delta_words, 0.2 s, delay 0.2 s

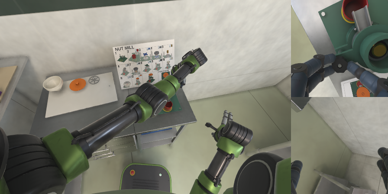R 413 671 257, 42 62 66, 34 -78 52, 126, tips 0 -75 146, 12 74 147, -12 74 147. L 197 646 515, 6 100 -2, -96 6 28, 18, tips 0 20 144, 12 -15 146, -12 -14 146. Base. Camera 778, 0 84 55, 100 0 0

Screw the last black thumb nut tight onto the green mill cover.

R right 0t500500500i500500500m500500500 L up 1 away 1 cw 20 close 16t500482493i500517493m500516493 B500500500
